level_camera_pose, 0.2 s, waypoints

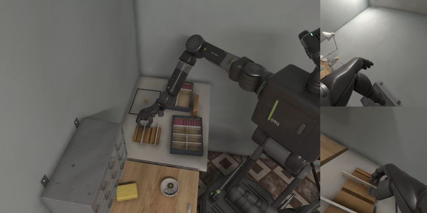R -90 1039 850, -11 97 -20, -99 -8 15, 16, tips 15 31 125, 24 63 125, 6 63 125, -10 41 66, -21 39 59. L 188 596 241, -85 -15 50, 42 36 83, 96, tips 15 12 123, 21 -106 124, 4 -106 125, -13 -107 122, -28 -104 102. Camera 1075, 0 72 70, 100 0 0
R477760463489597480401492515016t500500500i500500500m500500500r500500500l500500500 L547649310415485550542536583096t500500500i500500500m500500500r500500500l500500500

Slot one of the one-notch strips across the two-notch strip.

R477762462489597480401492515016r500500499
